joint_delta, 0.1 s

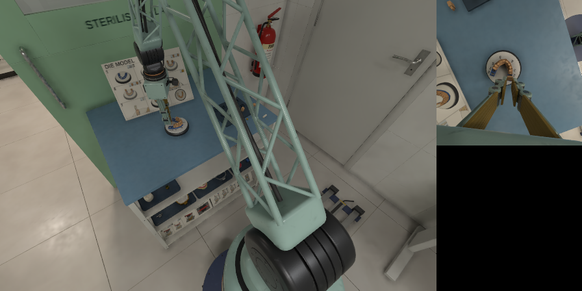R joints 4 43 105 -1 32 120, 790 -57 89, 0 0 -100, -84 55 0, 14. Torso joints 156. Base. Camera 43 165 761, 52 -37 -77, -58 -81 0

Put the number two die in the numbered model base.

R500504501499494501494 B500500500
